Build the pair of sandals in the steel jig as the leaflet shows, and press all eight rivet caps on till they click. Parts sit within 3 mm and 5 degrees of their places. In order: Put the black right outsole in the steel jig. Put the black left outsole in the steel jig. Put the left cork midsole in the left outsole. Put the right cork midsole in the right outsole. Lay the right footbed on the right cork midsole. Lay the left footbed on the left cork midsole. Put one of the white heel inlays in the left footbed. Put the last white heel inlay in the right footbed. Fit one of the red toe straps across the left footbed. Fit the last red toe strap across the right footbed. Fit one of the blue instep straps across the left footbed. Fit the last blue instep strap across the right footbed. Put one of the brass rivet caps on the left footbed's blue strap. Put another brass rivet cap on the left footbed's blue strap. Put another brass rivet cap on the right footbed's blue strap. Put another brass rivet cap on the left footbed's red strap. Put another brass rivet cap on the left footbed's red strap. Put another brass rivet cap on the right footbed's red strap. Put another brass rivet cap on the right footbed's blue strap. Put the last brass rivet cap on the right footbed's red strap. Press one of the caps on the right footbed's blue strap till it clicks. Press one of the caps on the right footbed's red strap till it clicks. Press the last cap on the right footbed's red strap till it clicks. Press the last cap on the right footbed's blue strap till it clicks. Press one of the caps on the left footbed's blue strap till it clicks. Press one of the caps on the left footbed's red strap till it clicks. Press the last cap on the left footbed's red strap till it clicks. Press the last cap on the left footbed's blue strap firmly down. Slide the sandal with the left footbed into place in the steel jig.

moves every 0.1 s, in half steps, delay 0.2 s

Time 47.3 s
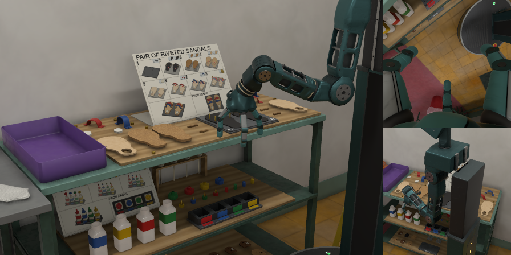C518 R535633634502600503589500455119t500427653i570540652m456525653e610596638

B548500500
B557500500
B563500500
B566500499
B566500500
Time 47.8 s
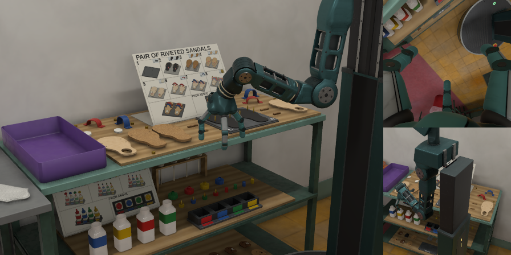C518 R514633624502600503589500454119t500427653i570540652m456525653e587596628

B563500500
B556500500
B547500500
B536500500
B524500500
